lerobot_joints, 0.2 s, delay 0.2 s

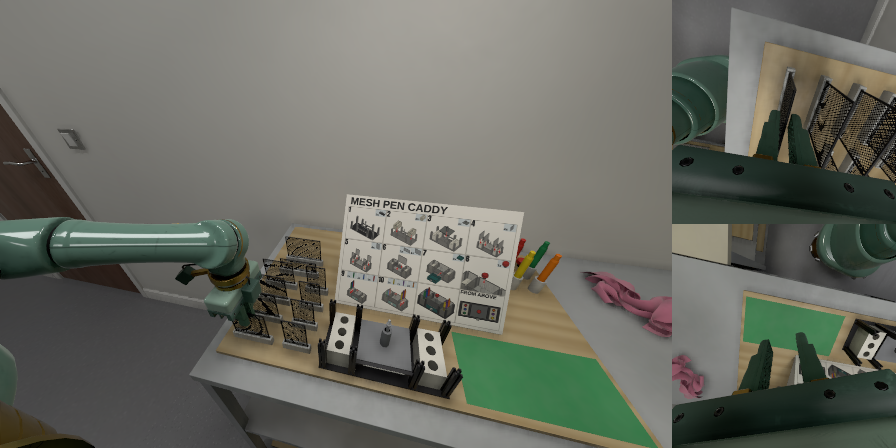R joints 132 62 -112 109 147 -116 47, 434 -327 281, -1 0 -100, -58 81 0, 29. L joints 96 79 -103 132 110 -96 4, 344 332 101, 0 0 -100, 98 19 0, 12. Torso joints 332. Base. Camera 150 35 547, 76 33 -56, 39 -92 0
{"right_j1.pos": 132.5, "right_j2.pos": 62.2, "right_j3.pos": -112.3, "right_j4.pos": 108.6, "right_j5.pos": 146.9, "right_j6.pos": -116.0, "right_j7.pos": 47.1, "right_grip.pos": 26, "left_j1.pos": 96.4, "left_j2.pos": 78.9, "left_j3.pos": -102.6, "left_j4.pos": 131.7, "left_j5.pos": 109.9, "left_j6.pos": -96.2, "left_j7.pos": 3.6, "left_grip.pos": 11, "t1.pos": 331.6, "forward.pos": 0.0, "left.pos": 0.0, "turn_left.pos": 0.0}

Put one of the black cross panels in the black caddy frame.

{"right_j1.pos": 132.5, "right_j2.pos": 62.2, "right_j3.pos": -112.3, "right_j4.pos": 108.6, "right_j5.pos": 146.9, "right_j6.pos": -116.0, "right_j7.pos": 47.1, "right_grip.pos": 26, "left_j1.pos": 97.4, "left_j2.pos": 79.1, "left_j3.pos": -102.1, "left_j4.pos": 131.9, "left_j5.pos": 111.6, "left_j6.pos": -97.6, "left_j7.pos": 4.1, "left_grip.pos": 0, "t1.pos": 331.5, "forward.pos": 0.1, "left.pos": 0.2, "turn_left.pos": 0.0}
